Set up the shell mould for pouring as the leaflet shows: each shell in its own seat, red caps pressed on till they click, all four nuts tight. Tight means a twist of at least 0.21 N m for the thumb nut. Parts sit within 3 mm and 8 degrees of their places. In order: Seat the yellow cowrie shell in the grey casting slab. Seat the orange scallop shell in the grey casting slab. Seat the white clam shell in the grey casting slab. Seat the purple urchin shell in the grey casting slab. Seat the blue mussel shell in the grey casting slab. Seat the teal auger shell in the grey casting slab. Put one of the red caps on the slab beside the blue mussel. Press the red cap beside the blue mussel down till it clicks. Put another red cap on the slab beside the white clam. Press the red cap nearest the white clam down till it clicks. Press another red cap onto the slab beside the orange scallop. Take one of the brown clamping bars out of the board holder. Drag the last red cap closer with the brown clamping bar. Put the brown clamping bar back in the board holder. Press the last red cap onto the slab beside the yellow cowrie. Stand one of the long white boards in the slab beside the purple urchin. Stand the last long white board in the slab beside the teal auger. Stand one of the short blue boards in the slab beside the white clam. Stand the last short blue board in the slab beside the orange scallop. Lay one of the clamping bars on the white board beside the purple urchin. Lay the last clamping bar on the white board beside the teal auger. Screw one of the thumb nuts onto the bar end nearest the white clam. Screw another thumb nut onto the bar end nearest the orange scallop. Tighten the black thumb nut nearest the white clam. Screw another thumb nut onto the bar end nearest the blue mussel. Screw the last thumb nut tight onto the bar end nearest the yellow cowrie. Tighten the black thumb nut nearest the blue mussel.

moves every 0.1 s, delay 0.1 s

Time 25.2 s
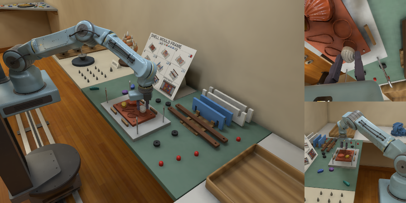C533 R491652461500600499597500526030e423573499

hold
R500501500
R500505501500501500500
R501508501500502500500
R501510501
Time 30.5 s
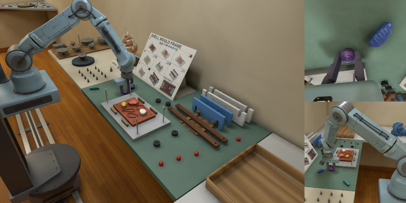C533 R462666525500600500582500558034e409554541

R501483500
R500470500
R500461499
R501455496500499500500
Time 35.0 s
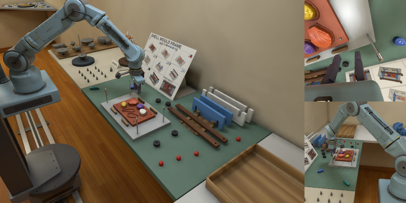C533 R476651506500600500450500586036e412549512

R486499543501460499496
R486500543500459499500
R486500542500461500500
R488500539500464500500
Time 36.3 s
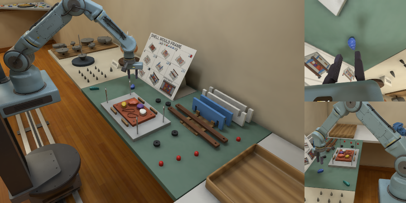C533 R465651538500600500400500502032e407544521

R498529498500505501500
R499528500
R500522500
R500515500
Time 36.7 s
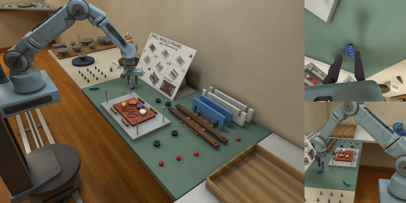C533 R464662537499600500400499508032e411550521

hold
R500502500
hold
R500500500500500500468
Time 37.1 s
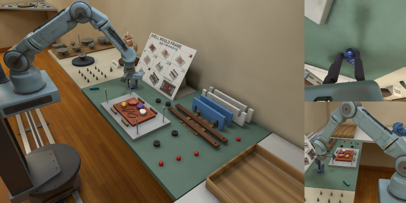C533 R464666537500600500400499508032e413552522

hold
hold
hold
hold
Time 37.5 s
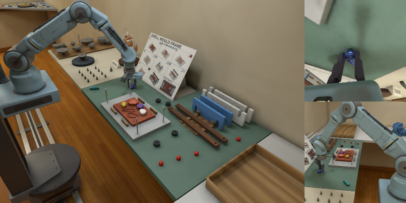C533 R464666537499600500400499508025e413552522

hold
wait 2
R500492500
R500481500
R500467500
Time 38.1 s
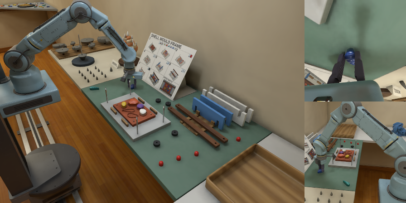C533 R464665537499600500400499508025e412552522

R500457498500501500500
R501451488500507500500
R502451476500515500500
R505459459500526500500
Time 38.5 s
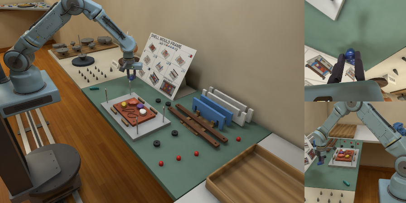C533 R464647535500600500401500512025e405541519

R507470446500535501500
R508484439500539501500
R508495437500540500500
R507501437499540500500
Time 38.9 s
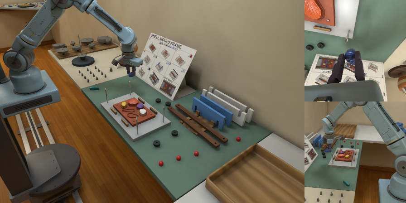C533 R467633514500600501418500557025e400535512

R507504436499541500500
R508512437500541500500
R508521438500540500500
R508532438500539501500
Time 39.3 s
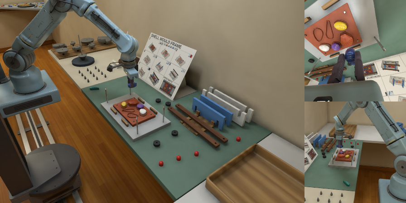C533 R470635486501600500466500594025e404539503

R507536444500535500500
R505531457499527500500
R503519473499517500500
R502509488499508500500
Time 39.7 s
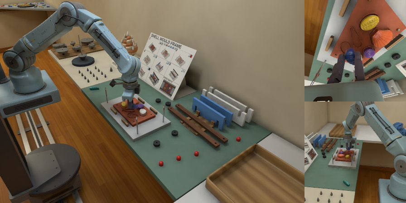C533 R473649462500600500517500598025e412552493

R500503496
hold
hold
R500505500500500499500
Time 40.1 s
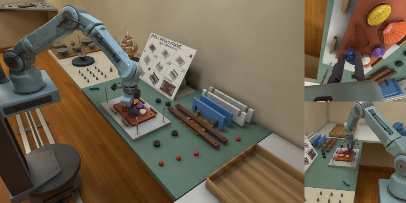C533 R474652459500600499525501597025e414555492

R500509500500501499500
R500511500
R500510500
R500508500
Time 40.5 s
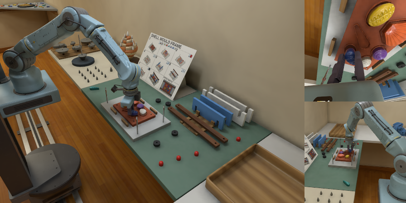C533 R474655459501600499525500597025e415556492

R500506500
hold
hold
hold
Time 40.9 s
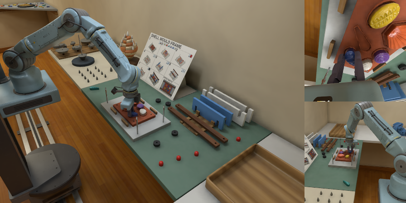C533 R473657459501600499525501597025e415557491

R501498500
R501495500501500501500
R500495500502500505500
R498499500502500509500
R499504500
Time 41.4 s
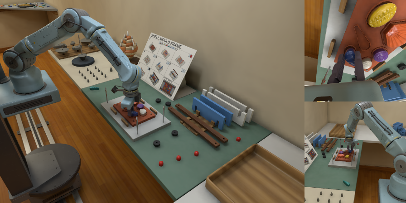C533 R473655459498600501526500597025e415558491

R500507501501500502500
hold
R500502500
hold
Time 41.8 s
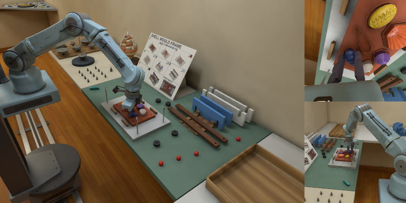C533 R473657459492600502526500597025e417561491

hold
R500502500500500500510
R500502500500500500504
hold
hold
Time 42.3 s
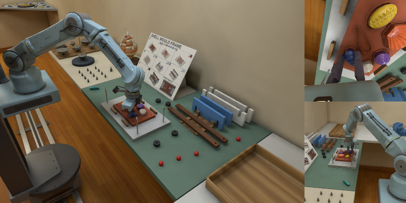C533 R473657459492600502526500597029e417561491

R500495500e500498504
R500488501
R496476505
R490464511500499500500
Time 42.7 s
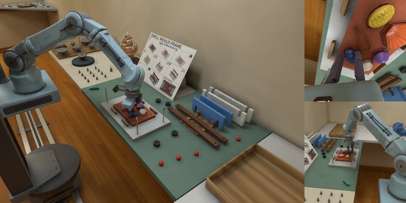C533 R473655459492600502526500597029e417560492

R481458522500498499500
R471463534500497499500
R464474542500496499500
R461487546500495499500
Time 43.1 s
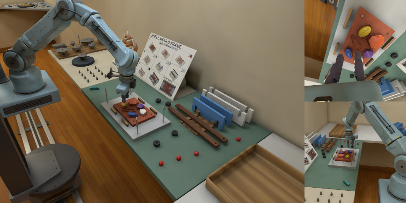C533 R465639468493600502523500597029e407544499

R460496547500495499500
R460499547499496499500
R460500547500496499500
R460500547500495499500
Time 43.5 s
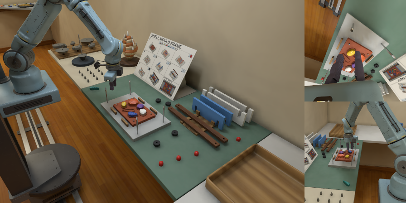C533 R448635488496600501517500599029e394529511

R460500546500495499497
R460500546500496499500
R460504546500496499500
R460511547500496499500
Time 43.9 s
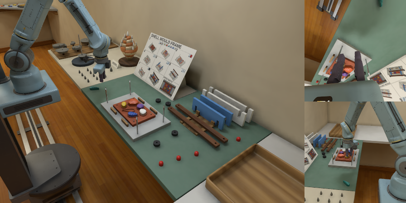C533 R431636509498600501511499599026e381521519

R461521546500496499500
R463530543500496499500
R470529535500496500500
R479522524500497500500
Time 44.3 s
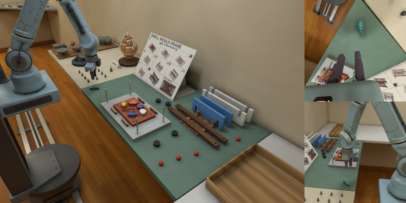C533 R414644529500600501505499600026e377520529

R489512512
R496505505
R499501501500500500500
R500499500
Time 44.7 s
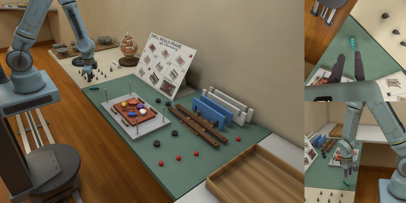C533 R408651536500600500502500600026e380522533

hold
hold
R499511502500501500500
R497523503500502500500
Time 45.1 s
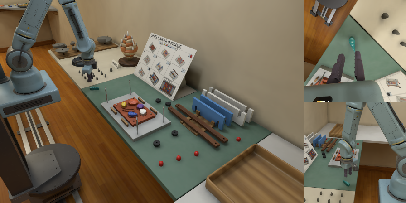C533 R408650536500600500502500600026e379522533

R498529502
R500527501
R500522501
R500515500
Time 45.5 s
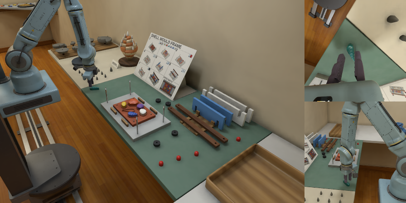C533 R407662536500600500504500600026e390530534

R500507500
hold
R500500500
R500500499500500500474
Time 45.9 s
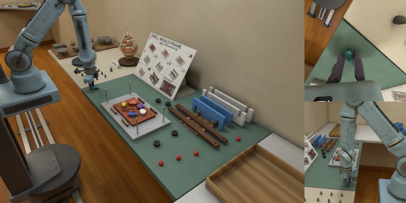C533 R407666537500600500504500600026e394534533

hold
hold
hold
hold
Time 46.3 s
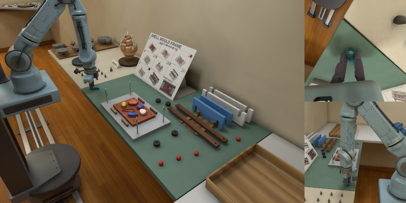C533 R407666536500600500504500600019e394534533

hold
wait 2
R500492500
R501482499500502500500
R505469493500509500500
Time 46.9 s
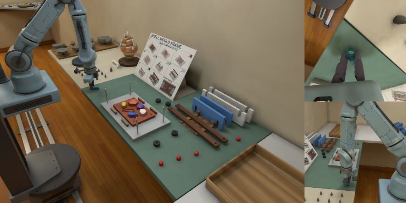C533 R407665536500600500504500600019e393532533

R512460486500517500500
R521454477500527500500
R527454470499536501500
R530459467499541501500
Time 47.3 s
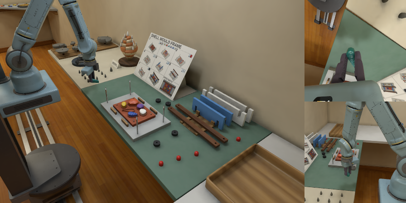C533 R412648531501600500529499596019e379522532

R532467466499543500500
R533481465500543500500
R532494465500542501500
R532500464500543501500e528519507
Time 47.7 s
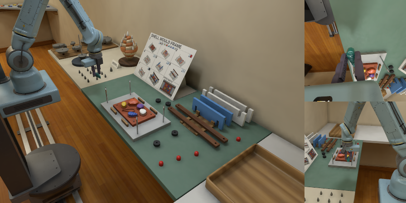C533 R426633516501600500579500561019e375520532

R532501465499542500500
R531501466499542500500
R531500465500542500500
R531500465500541500500
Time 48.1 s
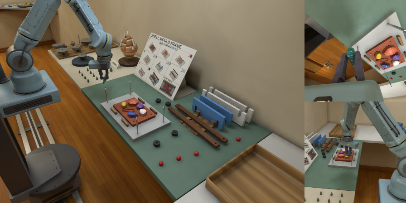C533 R439633501500600500600500500019e388529535

R531501465499542500500
R531502466499542499500
R531504465500541499500
R531513464500542500500
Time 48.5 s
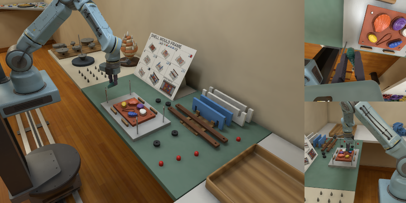C533 R453633486500600499581500441019e401541534

R531523465500542500500
R530532467499540500500
R527536468499537499500
R520530476500528499500
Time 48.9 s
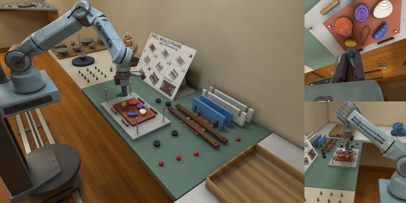C533 R466642471500600499530500405019e417560528

R512519485500518499500
R506508493500508499500
hold
hold
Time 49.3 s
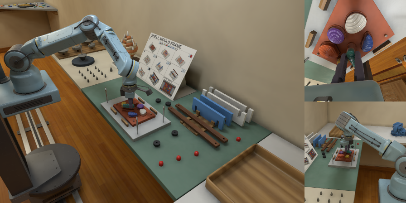C533 R473651464501600500501500400019e423573522

hold
R499505500499499501500
R498510499499498501500
R498511500500498501500
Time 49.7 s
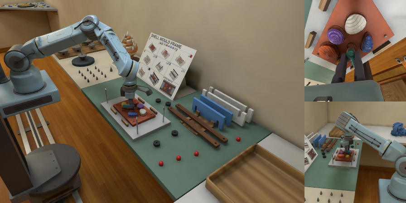C533 R473652463500600499502499400019e423573522

R499509500
R500508500
R500506499
R500503499
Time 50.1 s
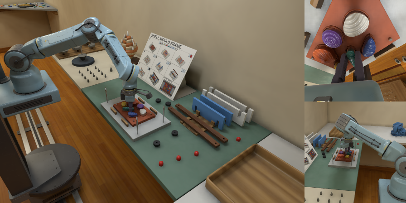C533 R472656464500600499503499400019e424575522

hold
hold
R500500500500500500500
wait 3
R500500500500500500510
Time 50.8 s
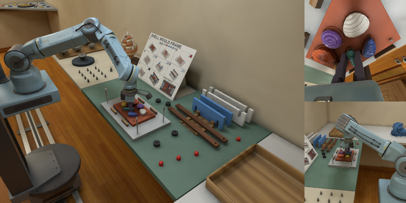C533 R472657464500600499503499400019e424575522

R500500500500500500505
hold
hold
R500498499
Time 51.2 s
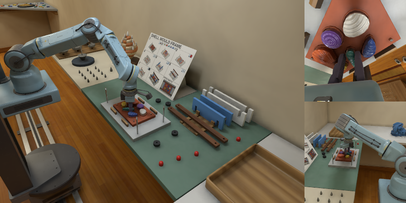C533 R472657464500600499503499400024e424575522

R500493499
R500484499
R500472499
R500463500
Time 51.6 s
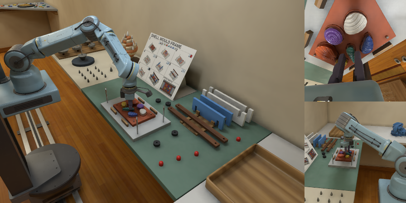C533 R472652463500600499503499400024e423573522

R500459501
R501464501
R501473500
R500484500
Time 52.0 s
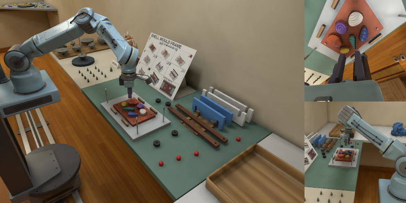C533 R472635463500600499503499400024e419564522

R500494500
hold
hold
hold
B500498499
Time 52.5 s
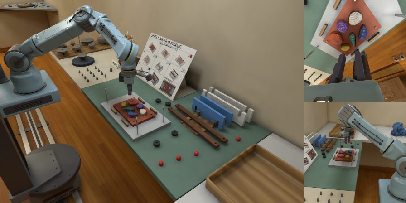C533 R472633463500600499503499400024e418562521

B500491494
B500479487
B500465480
B501454473
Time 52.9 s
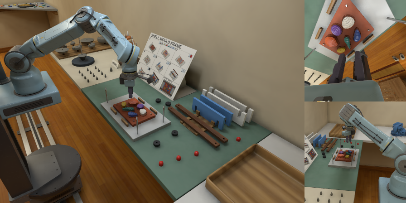C533 R475632455500600499501499400024e421562516

B502446468
B504442465
B506440464
B506440464
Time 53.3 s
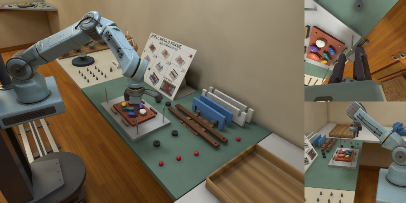C533 R484633420500600499491499400024e436562488

B508443465
B509449469
B508458474
R498499500499500500500 B507468481
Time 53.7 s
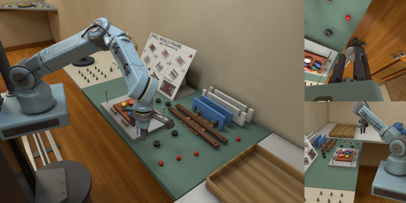C533 R492633385499600500481499402024e450562456

R500499501 B505480487
B502492495
hold
hold
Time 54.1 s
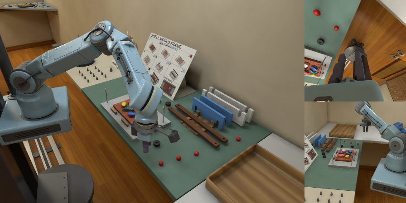C533 R493633374499600499478499403024e456562444

hold
hold
hold
R506505505500496500500
R514511510500491500500
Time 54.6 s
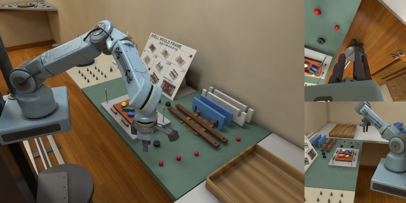C533 R493632375499600499478499402024e456562445

R525520518501485500500
R530527522501481499500
R526532520501483499500
R517531514500489500500
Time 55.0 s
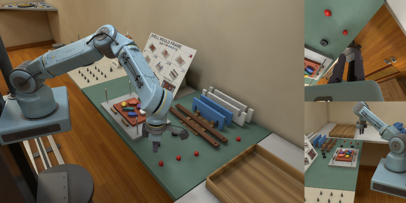C533 R503641382500600500498500400024e458567446

R508523506500495500500
R503514502
R500506499
hold
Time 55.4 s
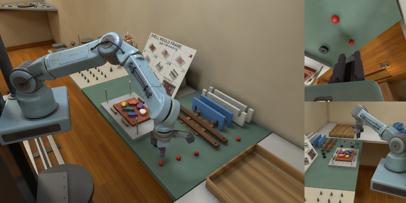C533 R507651385500600500509500400024e461573447

R500500500
hold
hold
hold
R499511501
